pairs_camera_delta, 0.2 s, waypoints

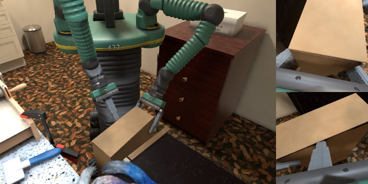R -96 111 859, 42 91 6, -77 38 -51, 0. L 18 153 929, -43 90 3, -77 -38 51, 103. Base. Camera 1302, 0 -81 -59

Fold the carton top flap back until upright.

R: position x=+9 y=-15 z=-19 rotation rx=-0.2 ry=+0.2 rz=-0.2 grip=+1 | L: position x=-1 y=+0 z=+1 rotation rx=-0.1 ry=+0.5 rz=+0.3 grip=-10 | base forward=+0 left=+0 turn_left=+0.0
